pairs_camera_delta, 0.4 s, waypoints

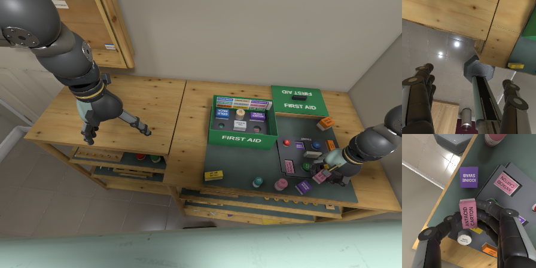R 447 147 647, 1 55 84, -53 -71 47, 24, tips 0 -22 144, 23 20 146, 0 21 146, -23 21 146. L -226 -4 491, 0 55 83, 100 -4 2, 126, tips 0 76 145, 23 -74 147, 0 -74 147, -23 -74 147. Base. Camera 1549, 0 -55 -83

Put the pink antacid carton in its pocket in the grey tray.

R: position x=-54 y=-29 z=+19 rotation rx=-0.2 ry=-18.3 rz=-26.8 grip=-15 thumb thumb_x=+0 thumb_y=+18 thumb_z=-7 index index_x=+0 index_y=-10 index_z=-3 middle middle_x=+0 middle_y=-9 middle_z=-3 ring ring_x=+0 ring_y=-9 ring_z=-3 | L: position x=+0 y=+0 z=+0 rotation rx=+0.0 ry=+0.1 rz=+0.0 | base forward=+0 left=+0 turn_left=+0.0
